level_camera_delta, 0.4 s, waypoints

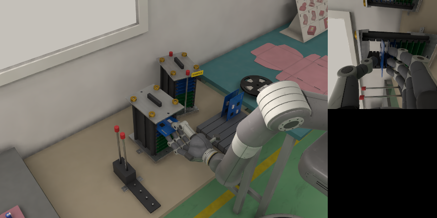R 59 889 883, -64 8 76, 5 100 -6, 24, tips 0 -25 176, 30 23 178, 0 23 178, -30 23 178. Base. Camera 1826, 1 66 75, 100 -1 0

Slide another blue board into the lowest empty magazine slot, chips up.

R516510480504499504500t500500500i500500500m500500500r500501500 B500500500
